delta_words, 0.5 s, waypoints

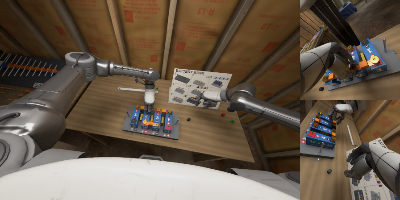R 338 567 348, 0 100 1, -78 -1 63, 29, tips 15 28 134, 26 73 135, 7 73 135, -11 44 71. L -17 620 370, -1 100 0, -2 0 100, 28, tips 15 -29 134, 26 -73 135, 7 -73 135, -11 -44 71. Base. Head 5 55. Camera 761, 0 82 57, 100 0 0

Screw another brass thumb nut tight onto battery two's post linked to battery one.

R left 1 tipaway 0 close 1t500500500i500500501m500501500r500500499 L left 1 away 1 ccw 63 close 1t500500500i500500500m500499500r500500500 B500500500 E501500
